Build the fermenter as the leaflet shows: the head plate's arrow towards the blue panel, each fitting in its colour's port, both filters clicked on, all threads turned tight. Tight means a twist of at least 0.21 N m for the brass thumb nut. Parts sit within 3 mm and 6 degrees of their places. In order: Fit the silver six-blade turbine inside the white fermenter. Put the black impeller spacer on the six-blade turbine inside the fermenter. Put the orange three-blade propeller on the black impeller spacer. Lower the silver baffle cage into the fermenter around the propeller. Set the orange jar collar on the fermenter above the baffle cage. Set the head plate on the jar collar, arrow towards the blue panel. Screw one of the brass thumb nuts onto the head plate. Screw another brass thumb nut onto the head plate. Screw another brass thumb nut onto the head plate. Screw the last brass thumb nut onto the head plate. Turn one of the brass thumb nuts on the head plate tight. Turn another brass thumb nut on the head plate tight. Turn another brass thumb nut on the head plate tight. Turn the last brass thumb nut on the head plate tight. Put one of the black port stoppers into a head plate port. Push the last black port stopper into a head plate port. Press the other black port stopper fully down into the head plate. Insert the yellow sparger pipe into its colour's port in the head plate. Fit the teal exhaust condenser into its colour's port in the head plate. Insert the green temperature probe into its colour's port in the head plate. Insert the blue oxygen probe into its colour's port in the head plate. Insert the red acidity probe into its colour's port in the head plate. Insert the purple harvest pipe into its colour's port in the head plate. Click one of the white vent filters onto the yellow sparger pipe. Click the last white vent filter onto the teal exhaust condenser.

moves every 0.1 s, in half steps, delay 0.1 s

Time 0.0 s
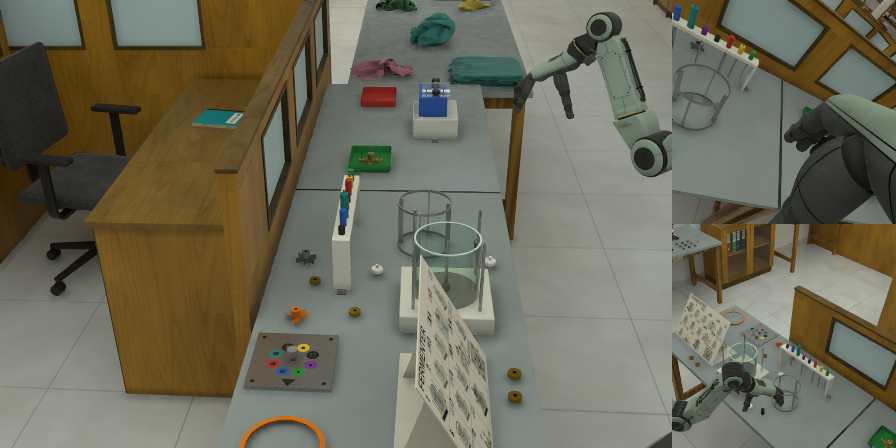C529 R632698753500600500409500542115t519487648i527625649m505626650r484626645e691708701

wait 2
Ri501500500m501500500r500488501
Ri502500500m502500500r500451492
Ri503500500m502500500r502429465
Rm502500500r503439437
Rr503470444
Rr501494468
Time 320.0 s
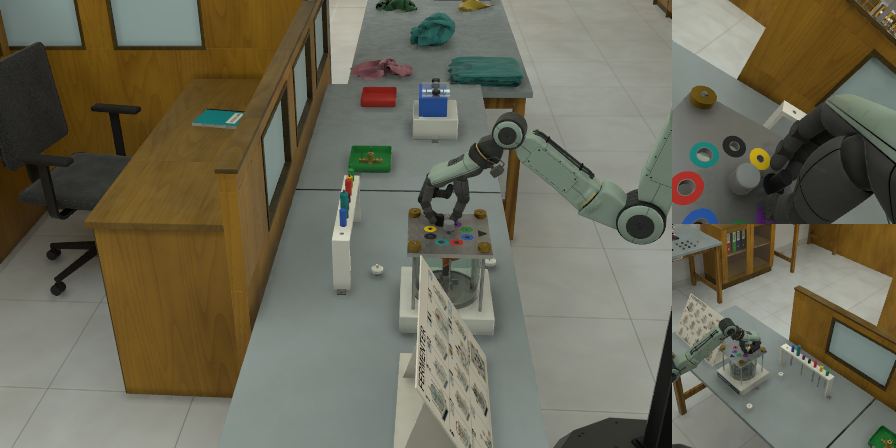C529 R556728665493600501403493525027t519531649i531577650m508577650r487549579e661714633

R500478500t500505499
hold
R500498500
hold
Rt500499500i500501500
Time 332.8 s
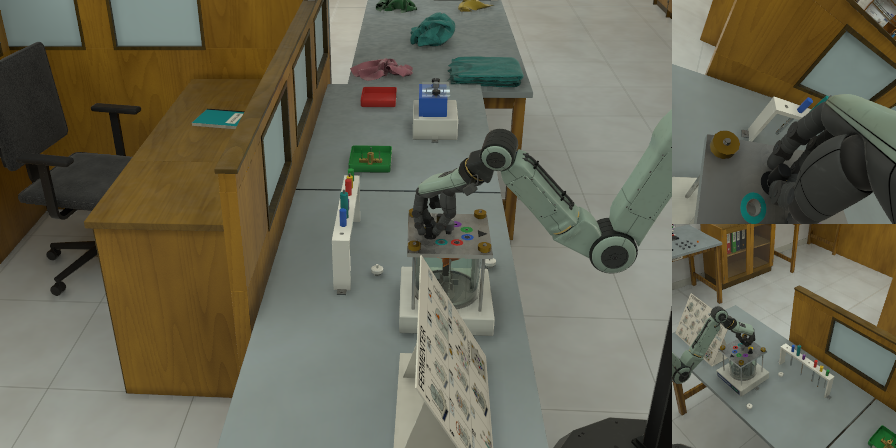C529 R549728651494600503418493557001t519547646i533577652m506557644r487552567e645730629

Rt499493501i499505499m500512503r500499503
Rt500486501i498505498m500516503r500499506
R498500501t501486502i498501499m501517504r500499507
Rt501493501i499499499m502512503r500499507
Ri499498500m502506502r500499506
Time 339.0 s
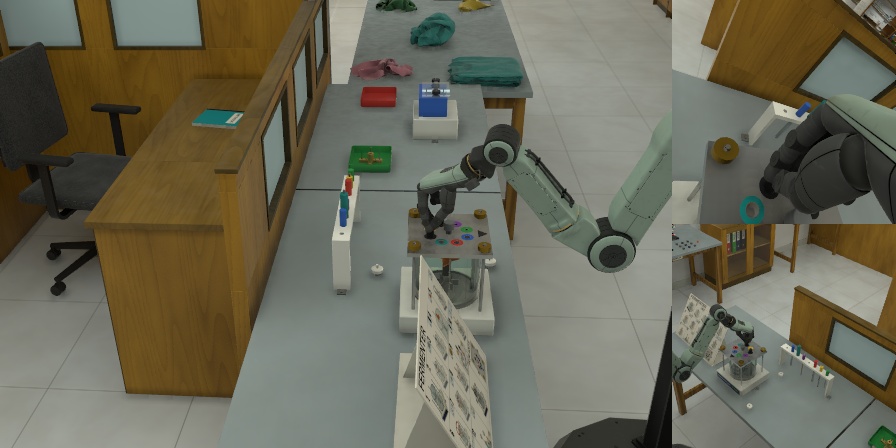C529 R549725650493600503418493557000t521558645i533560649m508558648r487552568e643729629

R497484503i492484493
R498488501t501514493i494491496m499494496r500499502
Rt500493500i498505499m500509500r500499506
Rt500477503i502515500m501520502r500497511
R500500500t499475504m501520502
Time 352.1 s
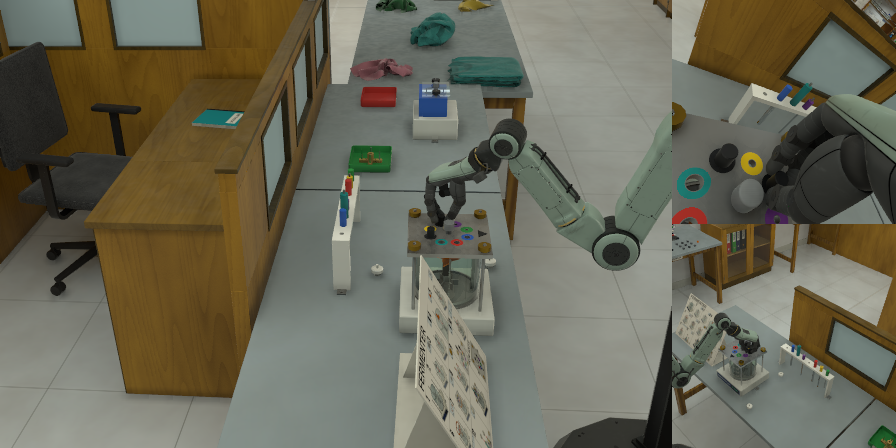C529 R556728664494600504418493557009t519541648i533570651m507567650r487552567e649731633

Rt500499500i499500500
Rt500495500i499504500m500505500r500499501
Rt500492500i499511499m500511500r500498505
Rt500492500i498513498m501515500r500496508
Ri499508499r500498509
Rt501499500i499501500m501503500r500499507
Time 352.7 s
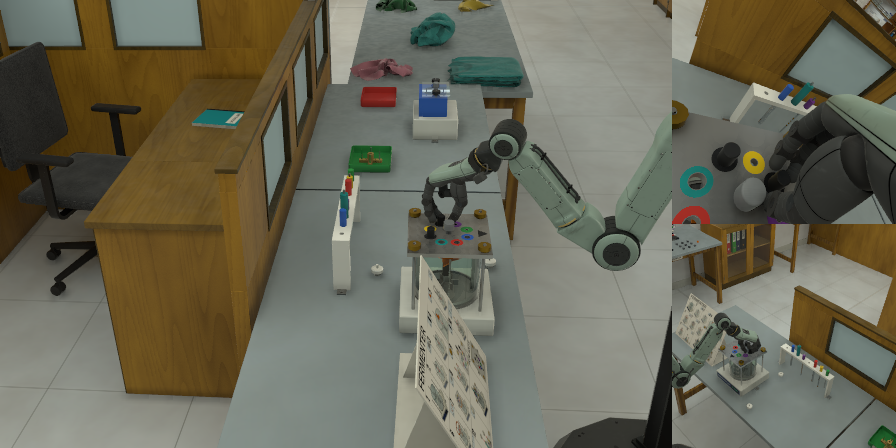C529 R556728664494600504418493556026t519533648i531579650m507577649r487550572e649731633

Rr500500505
R500494500m500497500
R500484500i500499500
R500474500
R500470500
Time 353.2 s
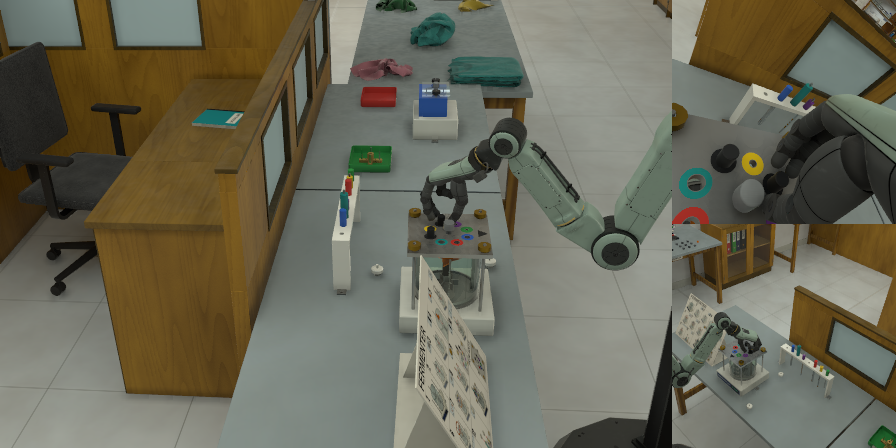C529 R556727664494600504418493557028t520532648i530580650m508580649r487548579e648731634

R500478500
R500490500
hold
hold
hold
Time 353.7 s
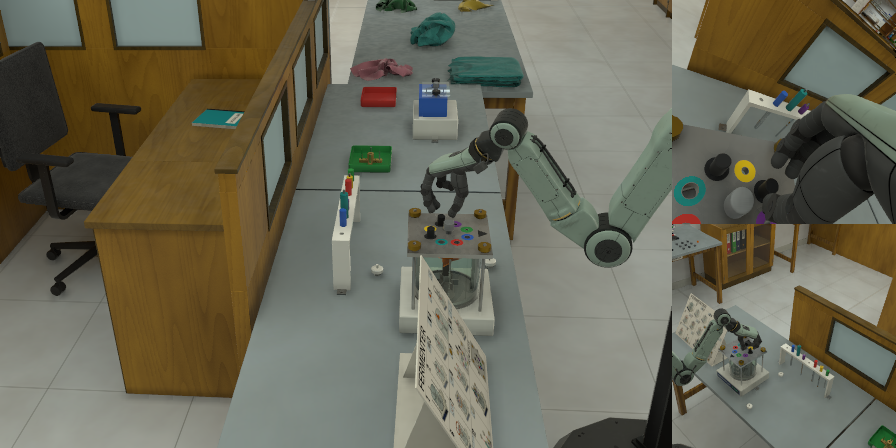C529 R556722664494600504418493557028t520532648i531580650m508580649r487548580e645729634

R500486500
R500472500
R500462500
R500460500
R500474500
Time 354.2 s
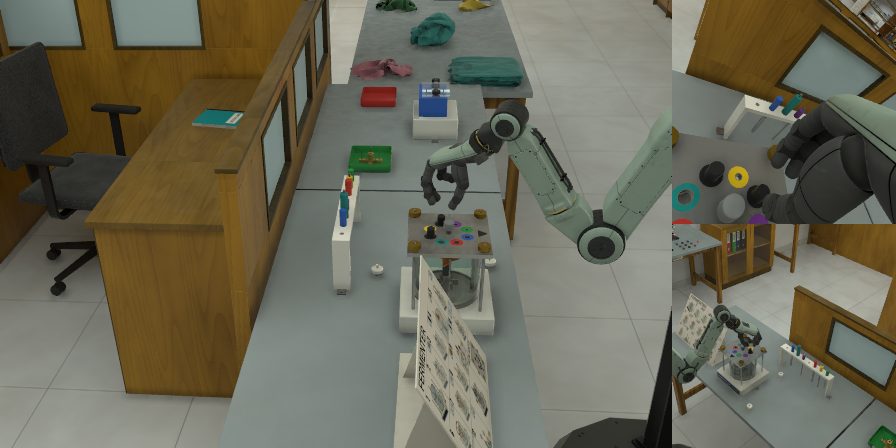C529 R556716664494600504418493557028t520532648i531580650m508580649r487548580e641728635

hold
hold
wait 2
B501500497
B505500487
R500500500 B509500472
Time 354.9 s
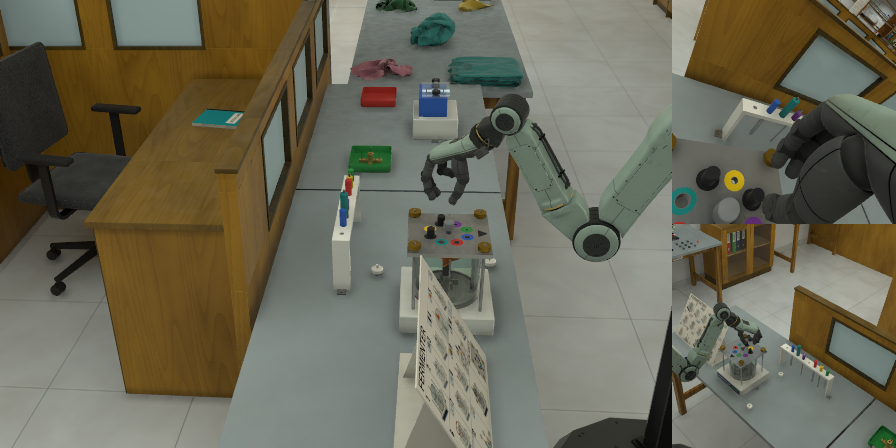C529 R556714664494600504418493557028t520532648i531580650m508580649r487548580e638727636

R498500501 B513499459
B517499450
R500500503 B519499446
B518499446
B517499449
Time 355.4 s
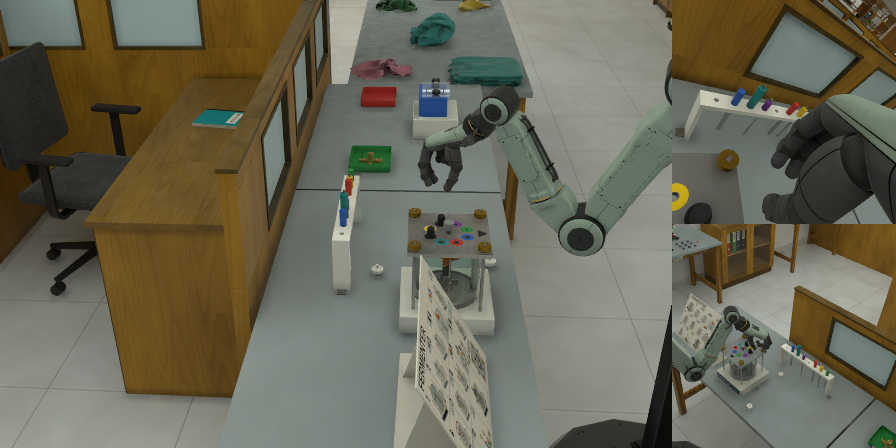C529 R556714684495600505428493569028t520532648i531580650m508580649r487548580e632727643

B515499456
B511500467
B506500481
hold
R502498496
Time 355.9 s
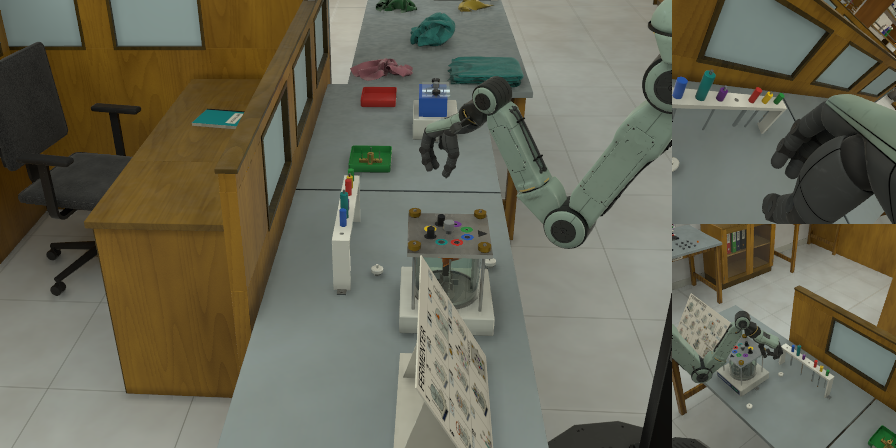C529 R558714702496600505438494579028t520532648i531580650m508580649r487548580e628726650

hold
hold
hold
hold
R500500500
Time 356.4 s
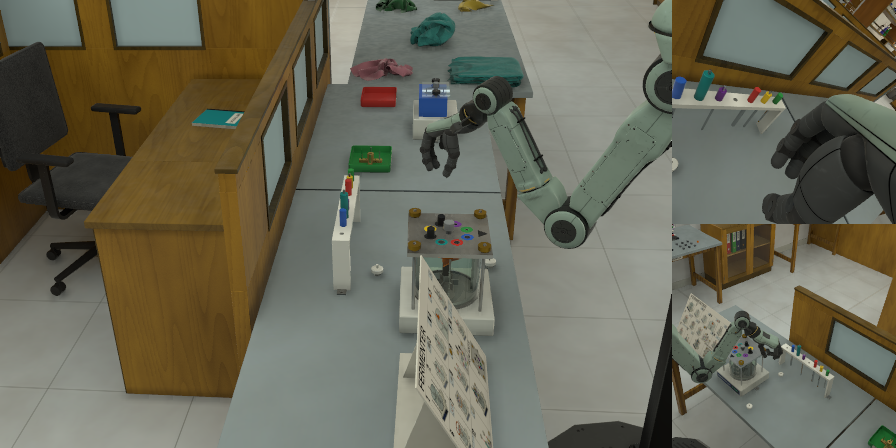C529 R558714702496600505439493579028t520532648i531580650m508580649r487548580e628727650

hold
hold
R480502517500498500500m500501500
R459502536500494500500
R441502551500490500500
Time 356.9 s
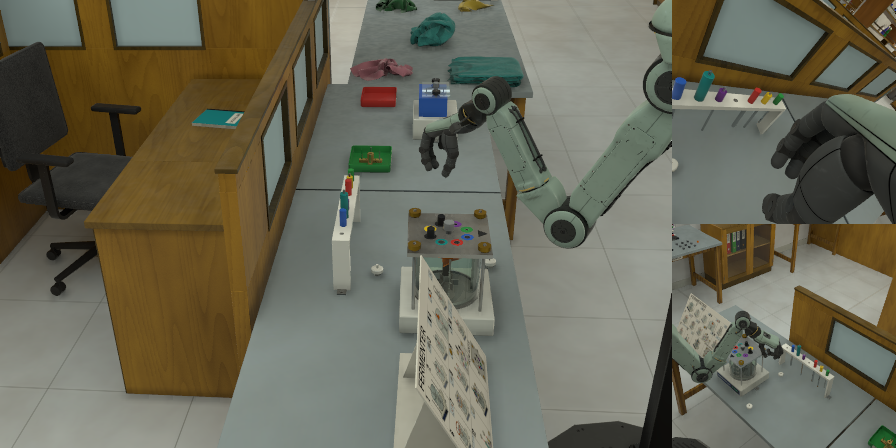C529 R556714703496600505438493578028t520532648i531580650m508580649r487548580e627726651

R428504560500488500500
R422504566501488502500
R422504566501490502500
R422504566501488502500
R422504566501488504500
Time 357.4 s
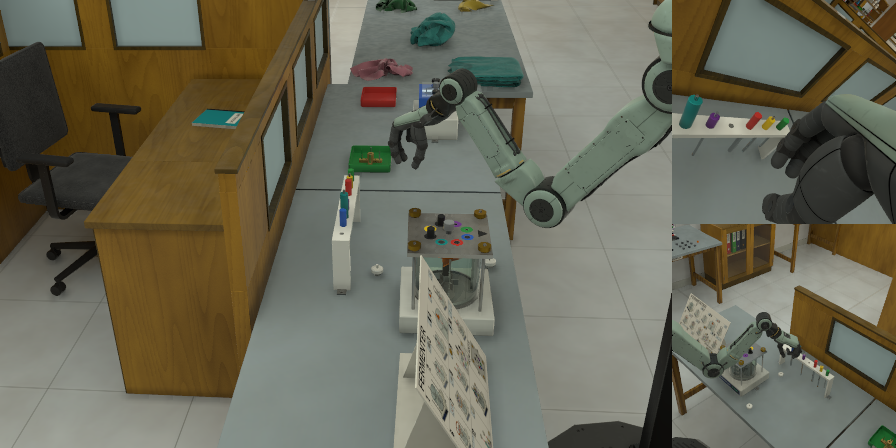C529 R537715719497600504430495572029t520532648i531580650m508581649r487548580e616717662

R423504567501488504500
R423504564503488503500
R425506563503490503500
R428508560503490503500
R434512555503490503500
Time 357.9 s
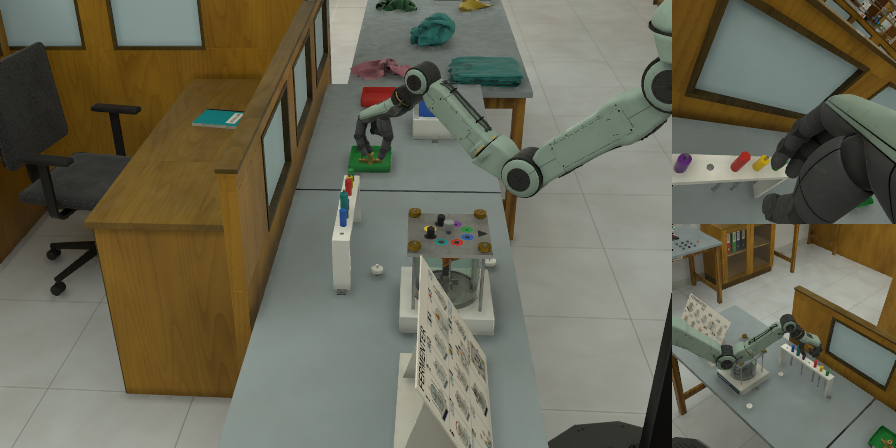C529 R516717736496600504423495563029t520532648i531580650m508581649r487548580e605703673

R443516550503492503500
R453522541501492504500
R471532525
R487532509501498502500
R496518501
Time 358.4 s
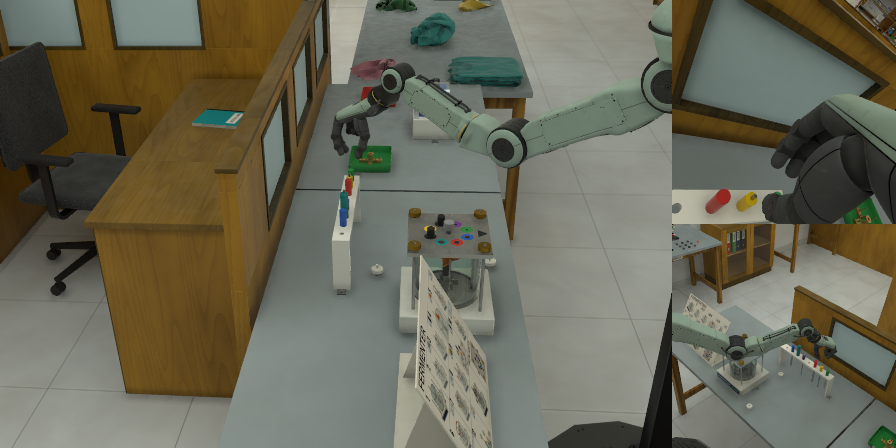C529 R502723748495600503418494557029t520532648i531580650m508581649r487548580e598690681

hold
hold
hold
R501526502501500502500
R501550502
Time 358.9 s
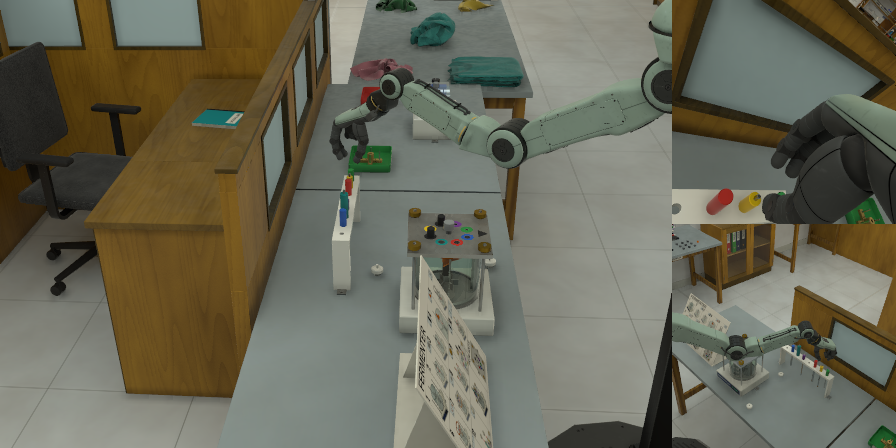C529 R502725749495600504418493557029t520532648i531580650m508581649r487548580e598690681

R502556499
R500546500
R500538500
R500528500t500501500i500498500m500499500
R502520499t499500500i500499500
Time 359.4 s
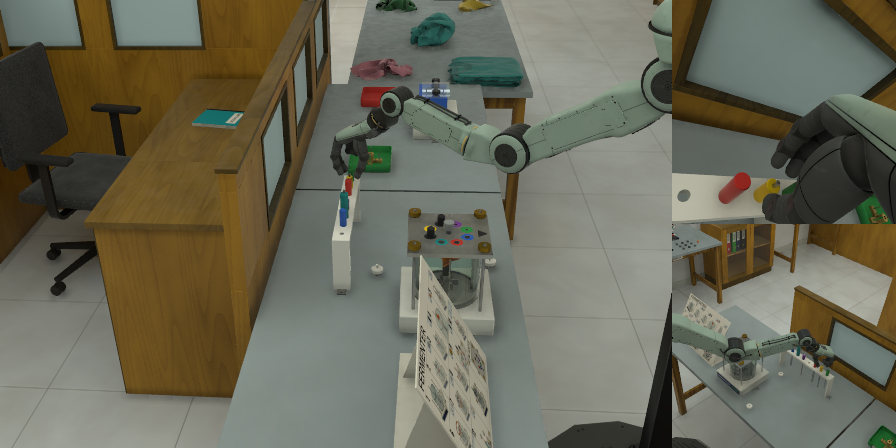C529 R502738749494600504418493557029t520532648i531580650m508581649r487548580e600693680

R500516500t500503500i500498500r500500499
R500510500t500500501r500500501
Rt500499500i501500500r500500501
Rt500504499i500497499m500498499r500500499
Rt500502500i500499500m500499501r500500499
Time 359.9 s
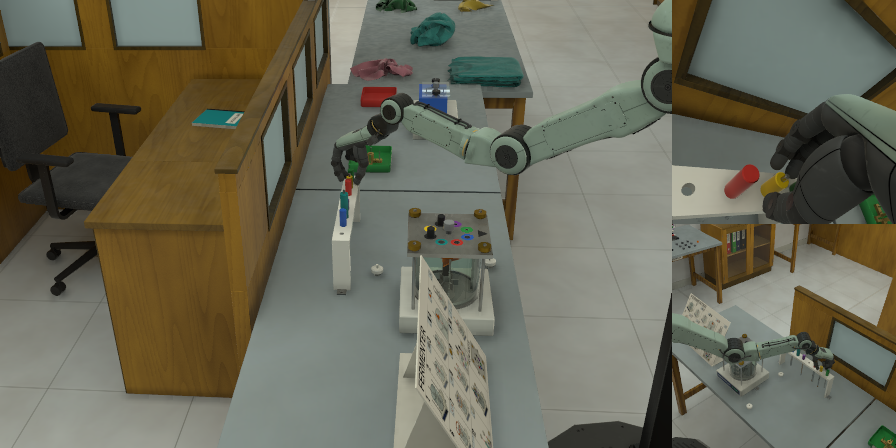C529 R502742749494600504418493557027t519533649i531578650m508580649r487548580e600694680

Rt500504500i500496500m500496500r500500499
Rt500503501r500500501
Rt500504500i500496500m500495500
Rt500504500i500495500m500496500
Rt500505500m500496500
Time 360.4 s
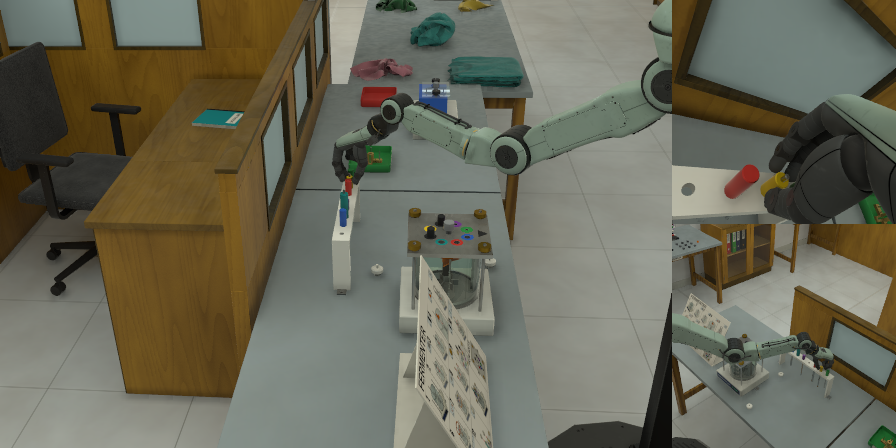C529 R502742749494600504418493557016t520539649i531573650m508575650r487548580e600694680

Rt500505500i500495500m500495500
Rt500499500i499500500
Rm500495500
Rt501506498i499497499m500499499r500500499
Rt501513497i500494499m500499499r500500497
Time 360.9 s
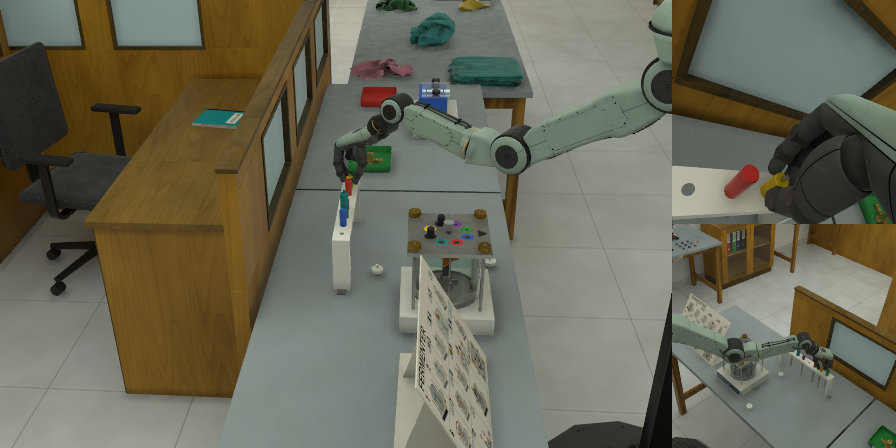C529 R502742749494600504418493557012t520539649i530571650m508569650r487549580e600694680

Rt500511497i500495499m500501499r500500496
Rt500510497i499495498m500498498
Rt501509498i498494498m500496498r500500497
Rr500500497
Rr500500497
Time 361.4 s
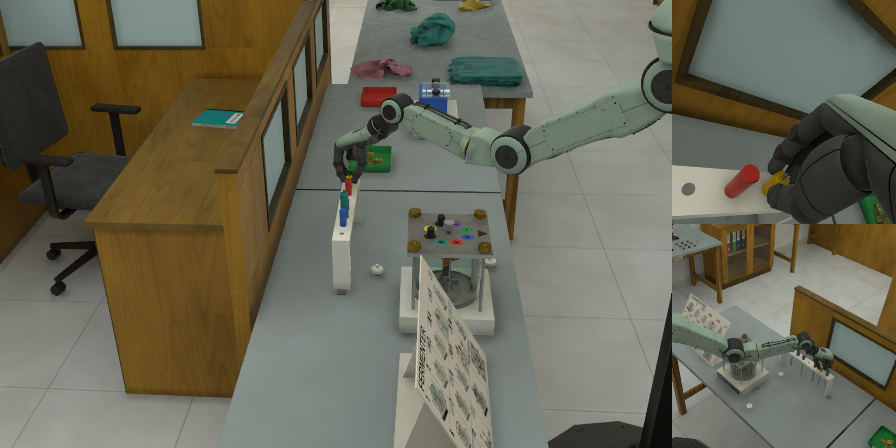C529 R502742749494600504418493557009t519543649i531571650m508571649r487549575e600694680

Rr500500497
R500498500t502509497r500501497
R500492500e500494500
R500482500r500501497e500482500
R500468500e500470500
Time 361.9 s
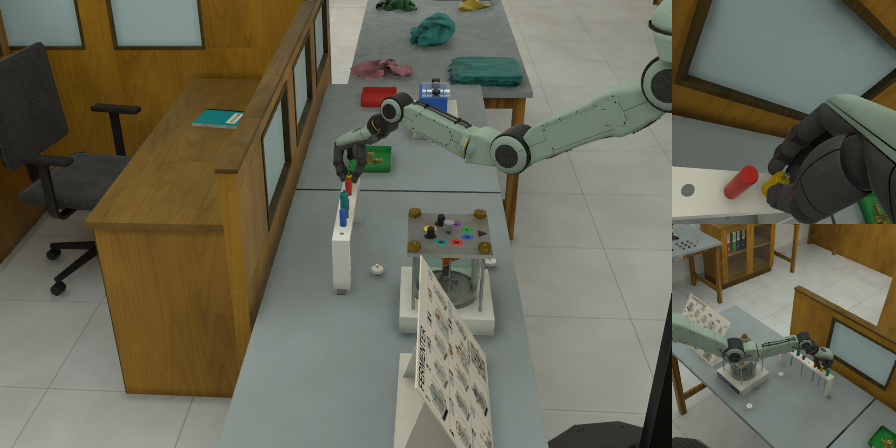C529 R502741749494600504418493557009t519543649i531571650m508570649r487550571e600693680

R500458500e500464500
R502450499i499493498r500501498e500462500
R502452499e500460500
R500458500e500458500
R500462500e500460500
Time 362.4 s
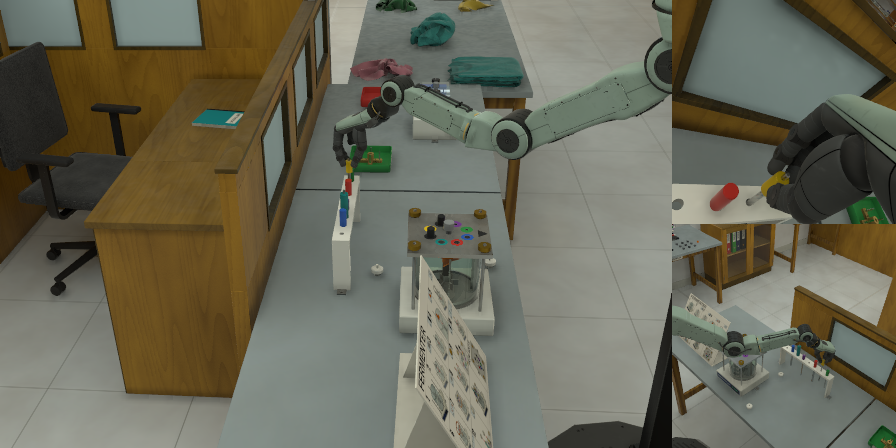C529 R502729749494600504418493557008t519543649i531570650m508570649r487551567e600684680

R500464500e500462500
R500462500e500462500
R500462500e500462500
R500460500e500462500
R500464500t503510498r500501500e502462499
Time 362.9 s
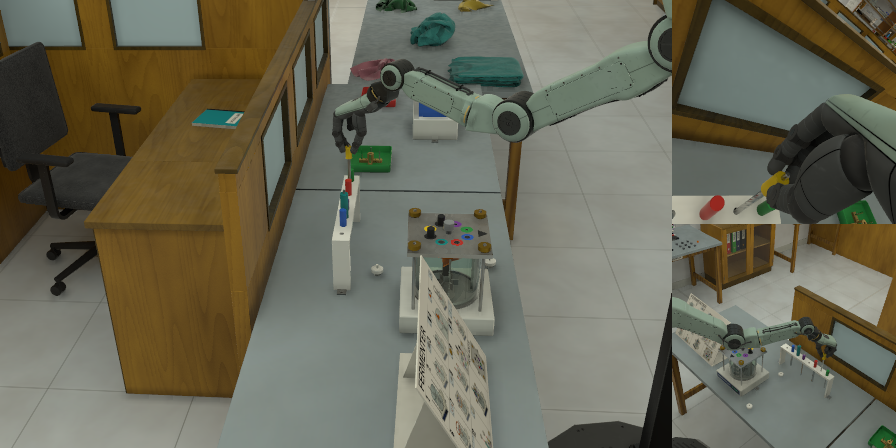C529 R502718749494600504418493557008t519543649i531570650m508570649r487551567e600673680

R500460500t503510497i499493497e500462500
R502464499e502464499
R500462500t502510497e502462499
R500462500e500460500
R500460500i498492498e500460500
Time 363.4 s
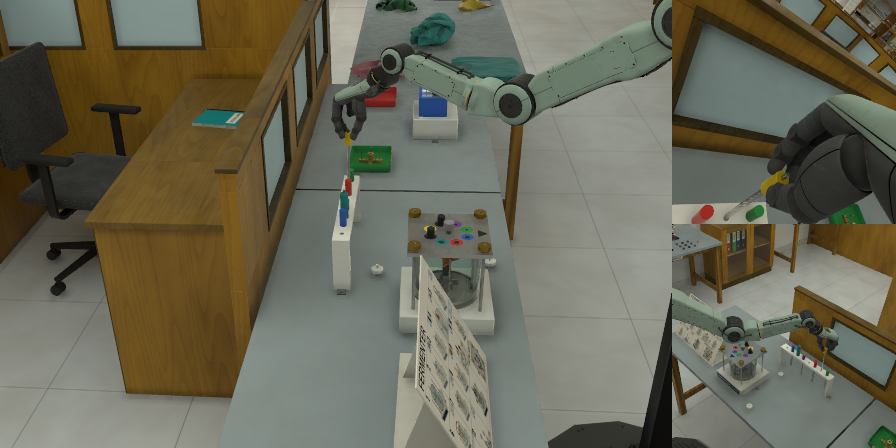C529 R502708749494600504418493557008t520543649i531570650m508570649r487552567e600662680

R502466499t502511497e502462499
R500478500e502468499
R500492500i498492497e502484499
Re502498499
hold
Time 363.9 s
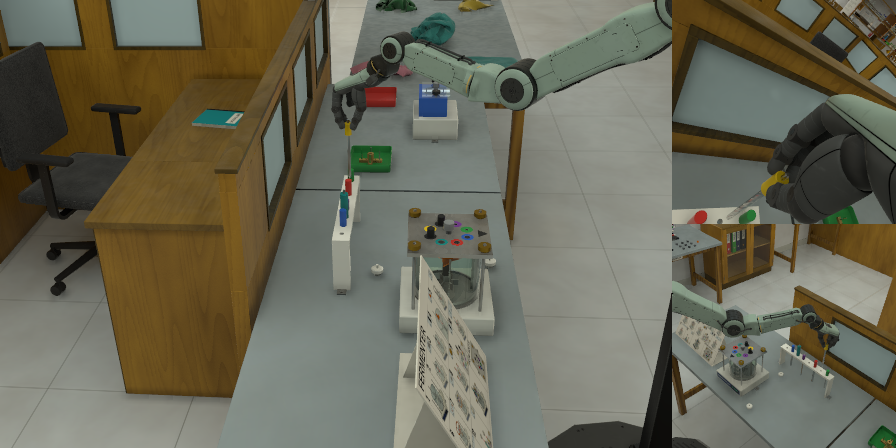C529 R502702749494600504418493557008t520543649i531570650m508570649r487552567e600654680

Rt502512496m500496498
Ri498491497
R502492496
R508474488500494500500
R517456477500490500500
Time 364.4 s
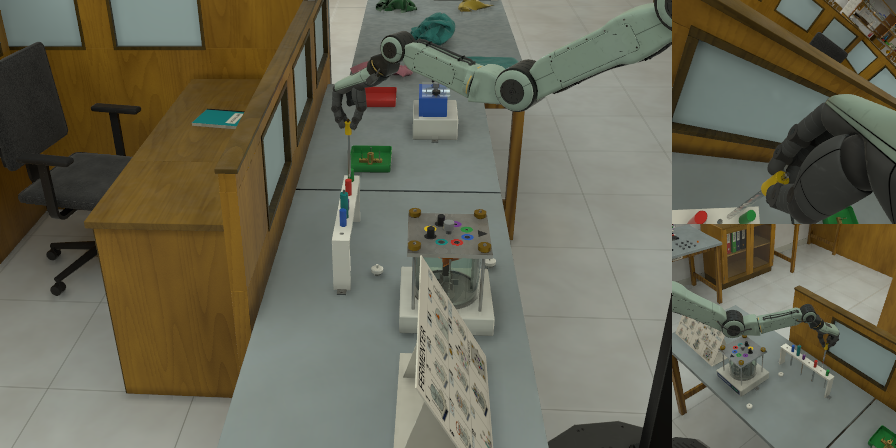C529 R502701748494600504418493556008t520543648i531570650m508570649r487552567e600654679

R531454462500488500500
R540460449500486500500
R548468437499484498500
R553472427499482498500
R558480420499482498500
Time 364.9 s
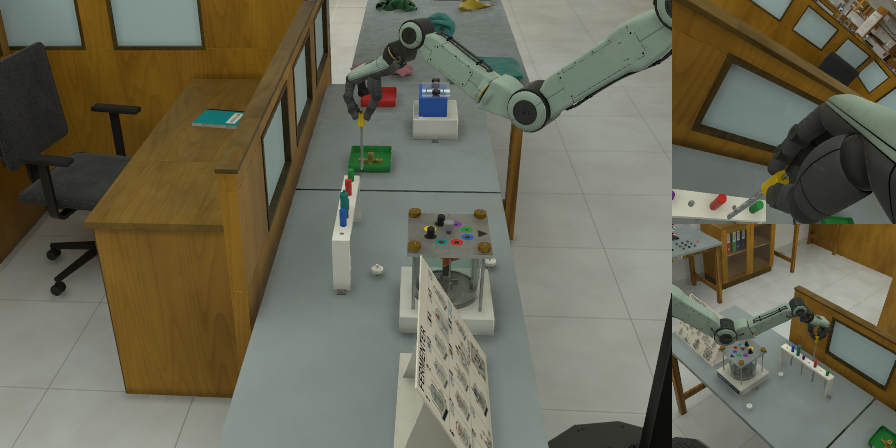C529 R512690735493600504411492545008t520543648i531570650m508570649r487552567e607665674

R561486418499482498500
R564488415497480500500
R563488414496480498500
R561488412497480497500
R557490410499480498500
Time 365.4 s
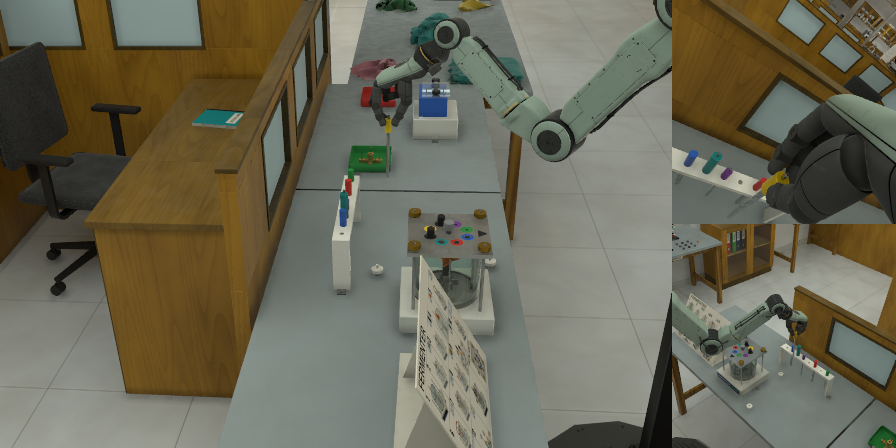C529 R529686713492600503405491529008t520543648i531570650m508570649r487552567e619678664

R554490407497480497500
R550488406497480497500
R546486404499480498500
R541486404499480498500
R535486400497480497500
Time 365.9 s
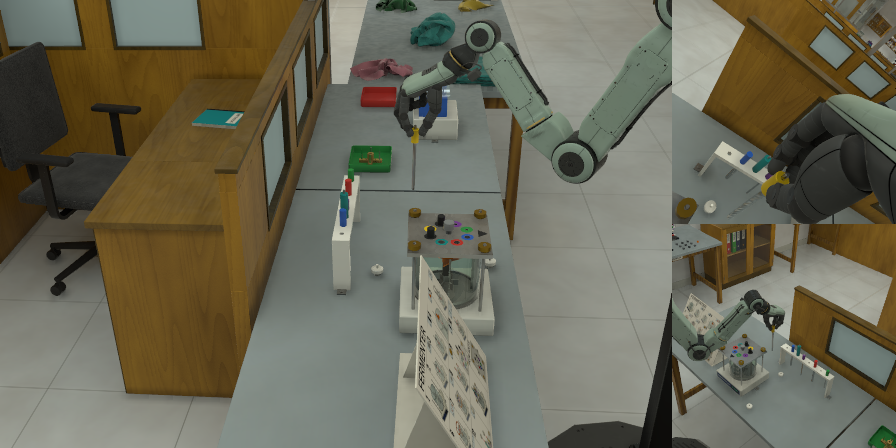C529 R543682687491600502401491512008t520543648i531570650m508570649r487552567e629687653

R530486397497480497500
R524490397499480498500
R521502402499480498500
R518516418497484500500
R510532451497490500500
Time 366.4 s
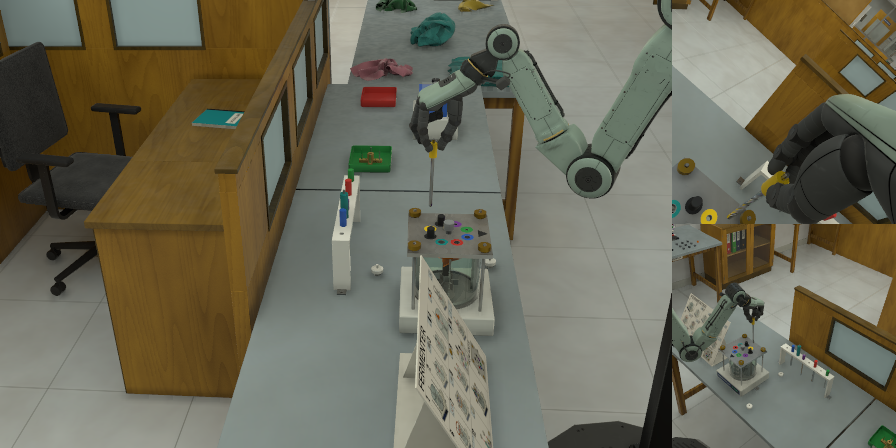C529 R551681661492600501401492494008t520543648i531570650m508570649r487552567e634691643

R504536480
R502522496499498498500
R500506500
hold
hold
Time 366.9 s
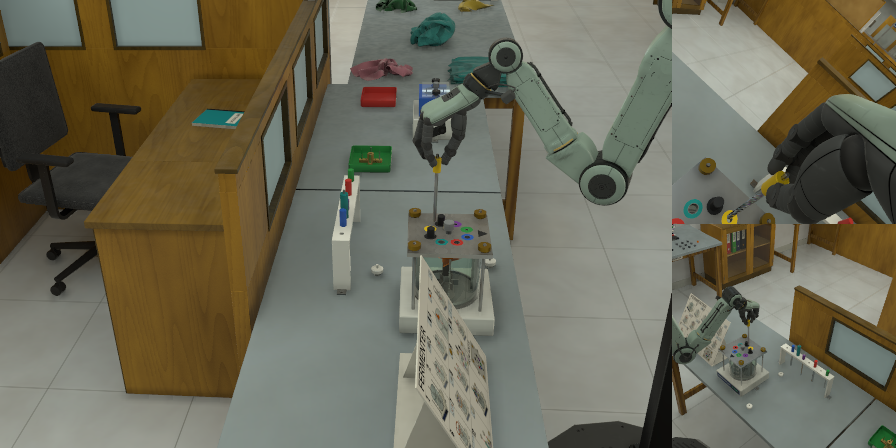C529 R552687656493600500401493491008t520543648i531570650m508570649r487552567e640693639

R495504507497500500500
R491510514496500498500
R488514516t503512496i498490496m499497499
R489518515497500500500
R495520507
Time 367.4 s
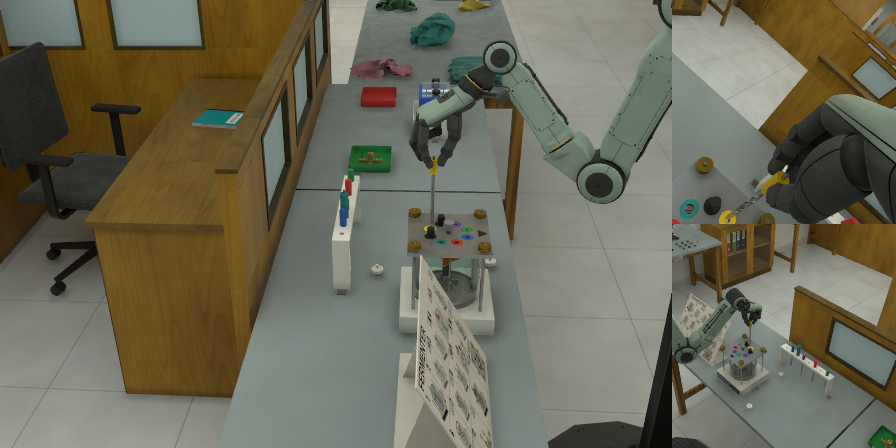C529 R550689659493600497401493491008t520543648i531570650m508570649r487552567e639692640

R500520500
R502520499
R500518500
R494516500
R492518497
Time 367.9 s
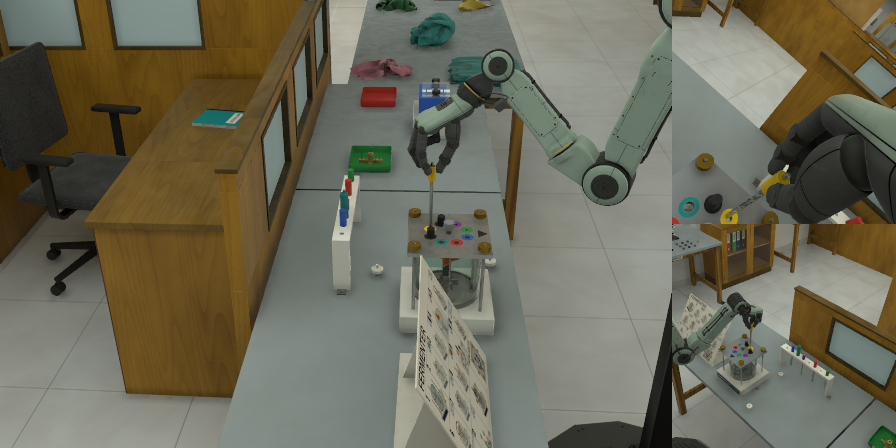C529 R549693659493600497401492491007t520543648i531570650m507569649r487552567e642693639

hold
hold
R500510500
hold
R500508500
R501500502
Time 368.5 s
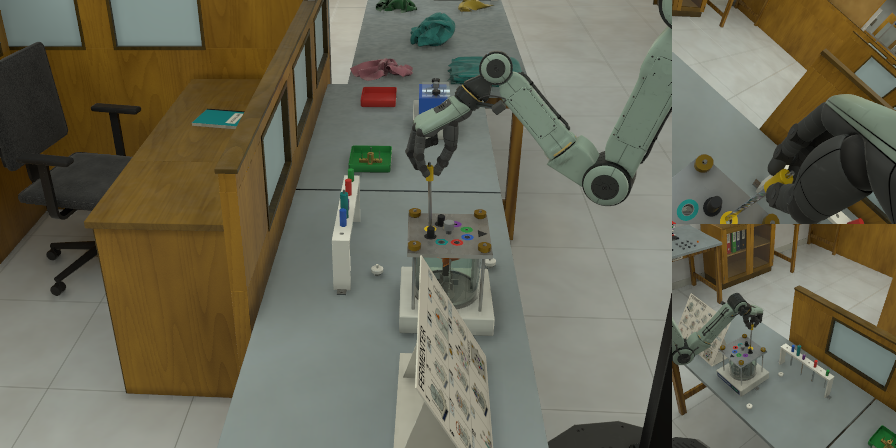C529 R548694659493600497401492491007t520543648i531569649m507570649r487552567e642693639

R503490500
R503480500
R504474502
R504474502
R506476500t501511497i498491497
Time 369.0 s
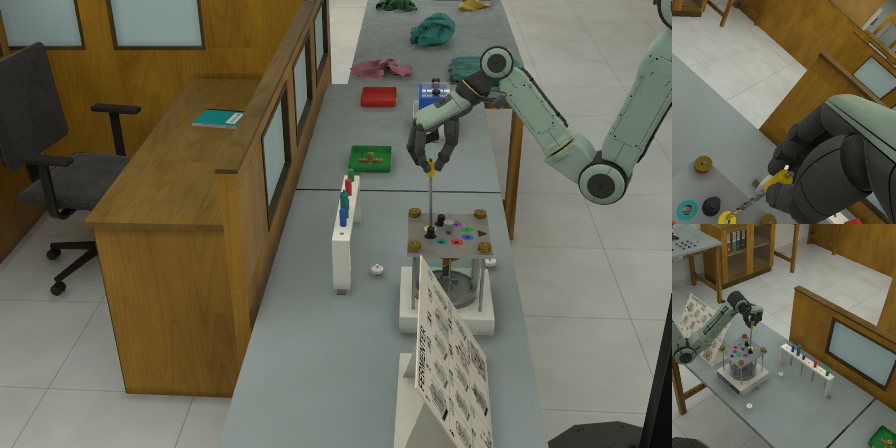C529 R549691659493600497401493491007t520543648i531569649m507570649r487552567e640693640

R509486492
R514494485
R511498488
hold
hold
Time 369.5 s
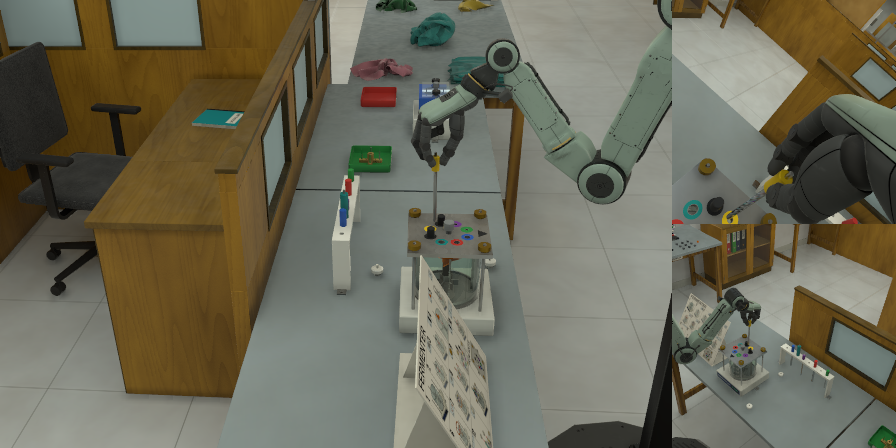C529 R551687657493600497401493491008t520543648i531569649m507570649r487552567e640693640

hold
hold
hold
R497506503
R492514507503500500500
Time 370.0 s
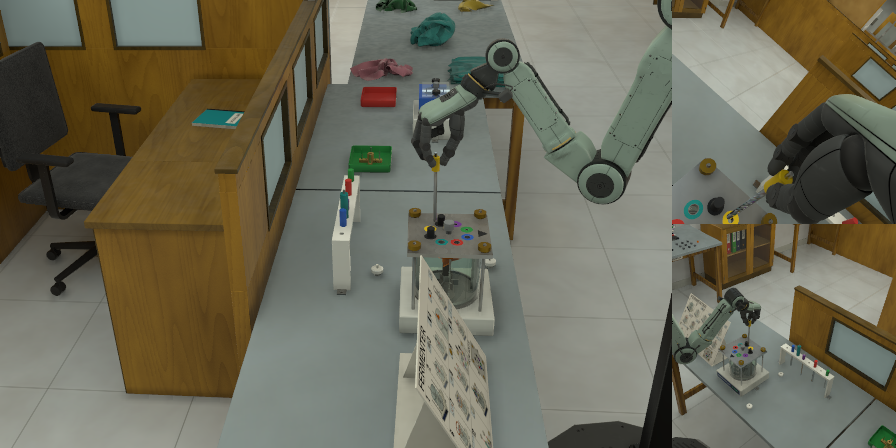C529 R551688658493600497401493491008t520543648i531569649m507570649r487552567e640693640

R491518508504500502500
R492518507504500502500
R497518505
R498516501
hold
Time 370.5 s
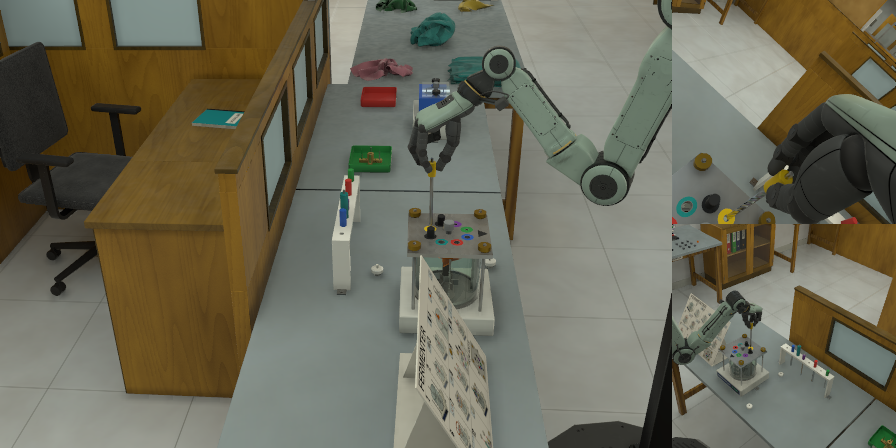C529 R549692659493600499401493491008t520543648i531569649m507570649r487552567e642693639

hold
R500500500
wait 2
R500506500
R500514500
R500518500
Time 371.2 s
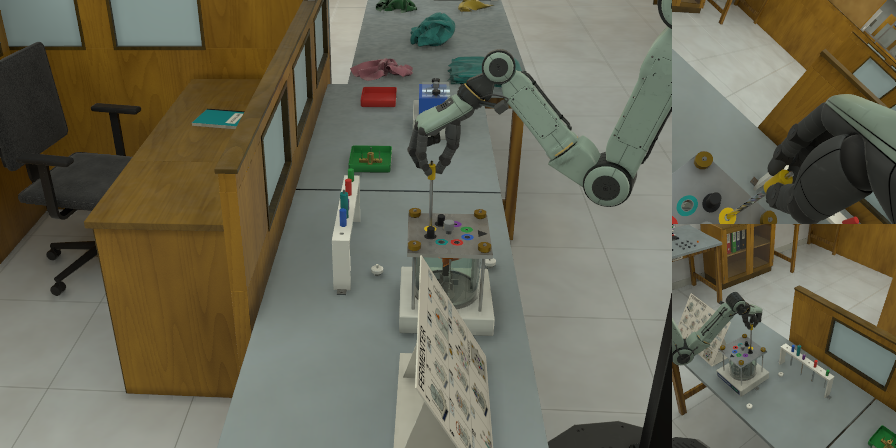C529 R549694659493600499401493491008t520543648i531569649m507570649r487552567e643694638

R498516501
R496512501
R493510501
R494506500
hold
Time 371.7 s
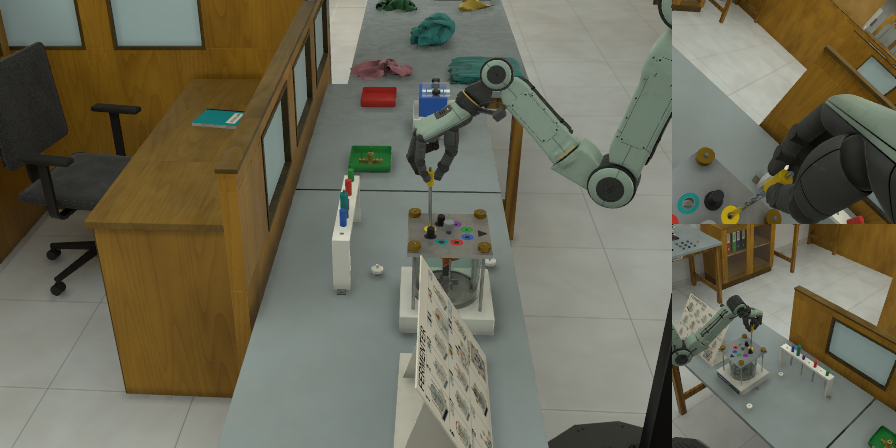C529 R548698660493600499401493491008t520543648i531569650m507570649r487552567e644694638

hold
hold
R500536500
R498572501
R500590500
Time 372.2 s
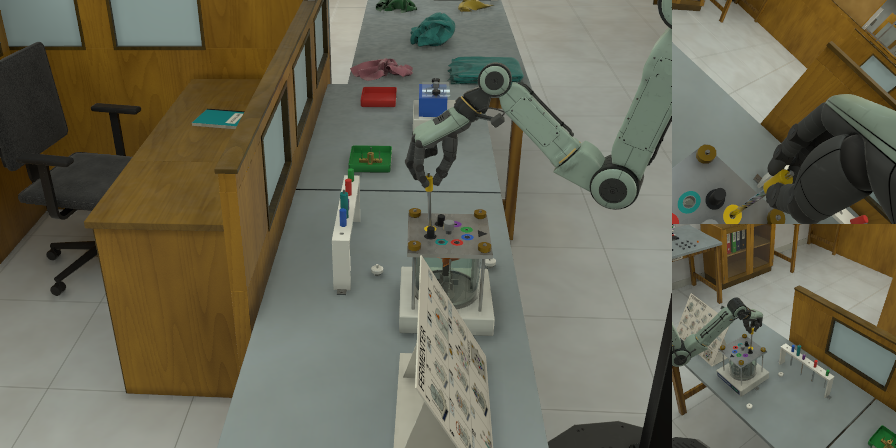C529 R548704660493600499401493491008t520543648i531569650m507570649r487552567e646694637

R502588499
R502576499
R500562500
R500548500
R500536500
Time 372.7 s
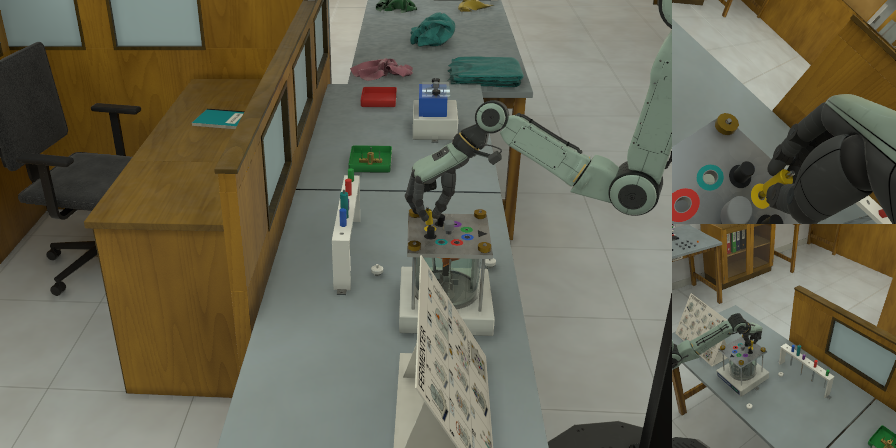C529 R548724659493600499401493491008t519543648i531569649m507570650r487552567e655696633

R503524500
R504514499t500509498i499495499m501497499
R503508500t499503499i500499500m500498499
Rt499500500i501503501m500499500
Rt499499500m499500500
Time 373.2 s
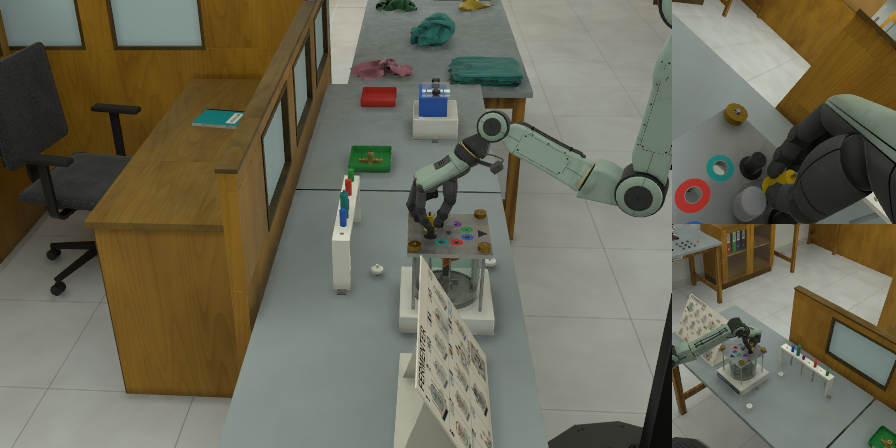C529 R549728659492600499401492491008t521542649i530566649m508572650r487552567e657696631

Ri500503500
Rt499499500i500503500m500501500
R500500500t499497499i500504500m500503499
Rt499496499i500505500m500504499
Ri500503500m500502500
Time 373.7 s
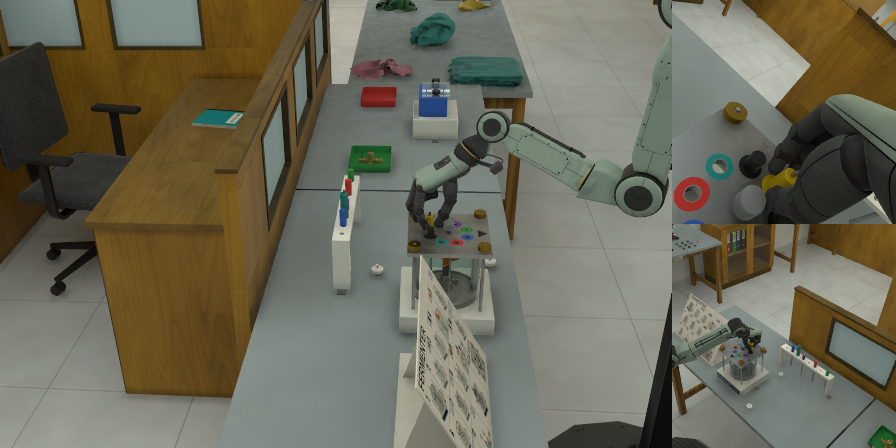C529 R549728659493600499401493491014t520539649i531571649m507574650r487552567e657696631

Rt500498500i500502500r500498504
R500498500
R500492500
R500484500r500500501
R500476500
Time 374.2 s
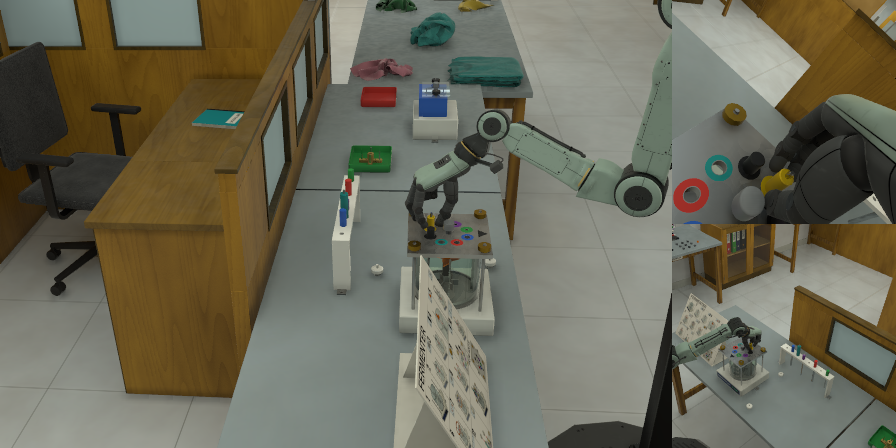C529 R549727659493600499401492491019t520536648i531574649m507575650r487550571e657696631

R500474500i500501500r500500503
R500484500m501500500r500499505
Rr500499506
Ri500501501r500499505
hold
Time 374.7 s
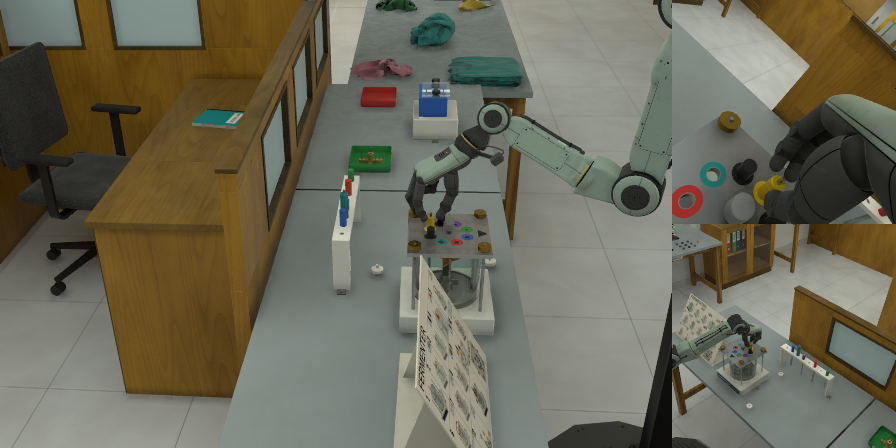C529 R549723659493600499401493491020t520536648i531575649m508575650r487549577e656696632

Rr500500502
hold
Rr500500501
Rm500501500
hold
R498492504500502500500t500497501i500503500m500504500
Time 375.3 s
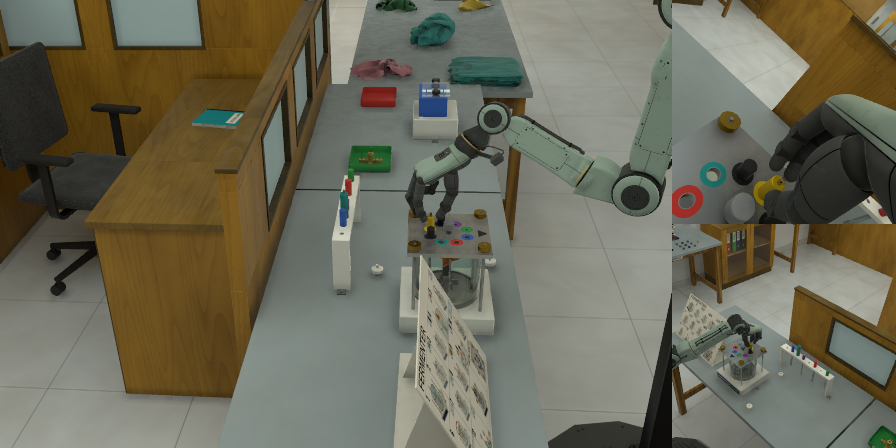C529 R549723659493600499401493491020t520536648i531576650m508576650r487549580e656696632

R493472514500506500500t500494501i500506500m500506500
R485458532500510500500t500495500
R469460559500516500500
R454472578500520500500
R439480580500520500500
